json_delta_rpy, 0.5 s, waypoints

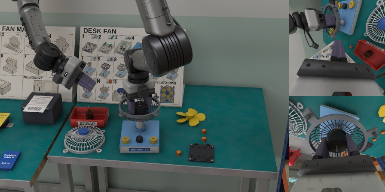R 166 -120 125, 0 0 -100, 98 -20 0, 48. L 58 6 190, 55 -63 -54, -36 41 -84, 0. Base. Camera -536 -1152 873, 50 71 -49, 81 -59 -3

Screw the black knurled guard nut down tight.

{"right": {"position": {"x": -2.2, "y": -1.2, "z": -0.1}, "rotation": {"roll": -0.1, "pitch": 0.3, "yaw": -65.7}, "grip": 0.41}, "left": {"position": {"x": 0.0, "y": -1.2, "z": -0.1}}}
